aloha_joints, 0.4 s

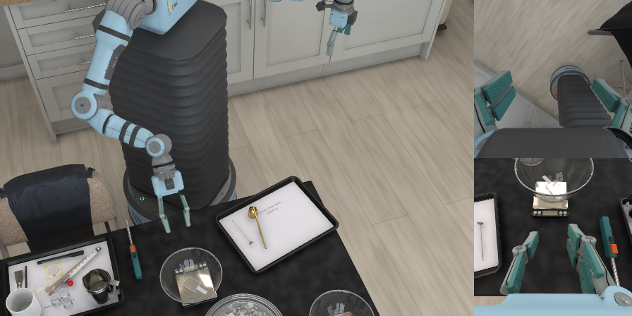R joints -12 47 96 8 -57 -115, 374 -543 101, 49 -49 -72, -71 -70 -1, 48. L joints 70 0 45 0 -115 0, 552 212 287, 0 0 -100, 0 -100 0, 120. Torso joints 390. Camera 964 -1294 1490, -30 58 -76, 89 46 0
[1.216, 0.000, 0.790, 0.001, -2.008, -0.001, 1.00, -0.212, 0.829, 1.680, 0.131, -0.993, -2.013, 0.40, 0.390]

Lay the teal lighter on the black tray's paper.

[1.216, 0.000, 0.790, -0.001, -2.007, -0.001, 1.00, -0.560, 1.079, 1.594, 0.124, -0.680, -1.662, 0.40, 0.390]
